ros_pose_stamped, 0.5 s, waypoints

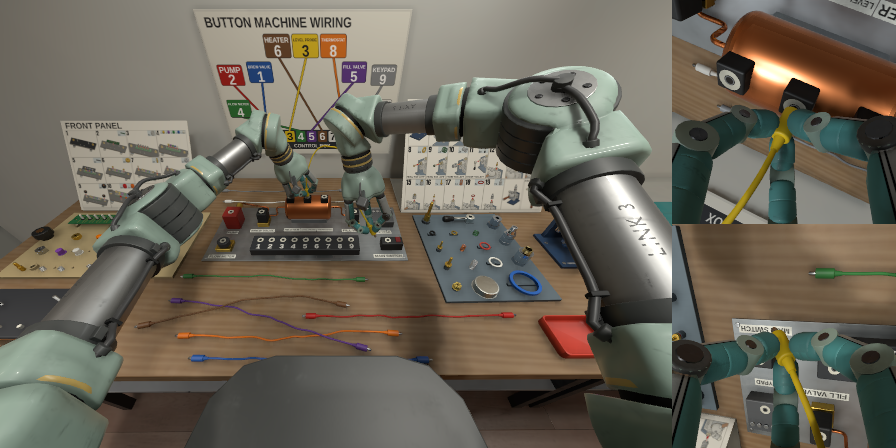R 514 -80 164, -15 -24 -96, 52 81 -29, 8, tips 0 -12 144, 10 7 145, -10 7 145. L 722 93 124, 31 -29 -90, -64 64 -43, 7, tips 0 11 143, 9 -7 144, -10 -7 145. Base. Head 0 42. Camera 108 0 547, 74 0 -68, 0 -100 0
right_pose: {position: {x: 0.5141, y: -0.0802, z: 0.1643}, orientation: {x: -0.279, y: -0.949, z: 0.139, w: 0.041}}
right_gripper: {position: 0.0082}
right_thumb: {thumb_x: 0.0000, thumb_y: -0.0120, thumb_z: 0.1437}
right_index: {index_x: 0.0096, index_y: 0.0070, index_z: 0.1448}
right_middle: {middle_x: -0.0100, middle_y: 0.0073, middle_z: 0.1451}
left_pose: {position: {x: 0.7217, y: 0.0929, z: 0.1237}, orientation: {x: -0.376, y: 0.901, z: -0.199, w: 0.090}}
left_gripper: {position: 0.0072}
left_thumb: {thumb_x: 0.0000, thumb_y: 0.0113, thumb_z: 0.1428}
left_index: {index_x: 0.0086, index_y: -0.0071, index_z: 0.1444}
left_middle: {middle_x: -0.0098, middle_y: -0.0073, middle_z: 0.1447}
base: {forward: 0.0000, left: 0.0000, turn_left: 0.000}
head: {pan: 0.001, tilt: 0.741}

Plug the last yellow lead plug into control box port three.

right_pose: {position: {x: 0.5151, y: -0.0801, z: 0.1638}, orientation: {x: -0.279, y: -0.949, z: 0.139, w: 0.041}}
right_gripper: {position: 0.0000}
right_thumb: {thumb_x: 0.0000, thumb_y: -0.0068, thumb_z: 0.1408}
right_index: {index_x: -0.0064, index_y: 0.0020, index_z: 0.1358}
right_middle: {middle_x: 0.0053, middle_y: 0.0024, middle_z: 0.1368}
left_pose: {position: {x: 0.7220, y: 0.0932, z: 0.1105}, orientation: {x: -0.377, y: 0.901, z: -0.198, w: 0.087}}
left_gripper: {position: 0.0085}
left_thumb: {thumb_x: 0.0000, thumb_y: -0.0041, thumb_z: 0.1342}
left_index: {index_x: -0.0140, index_y: 0.0078, index_z: 0.1274}
left_middle: {middle_x: 0.0153, middle_y: 0.0079, middle_z: 0.1255}
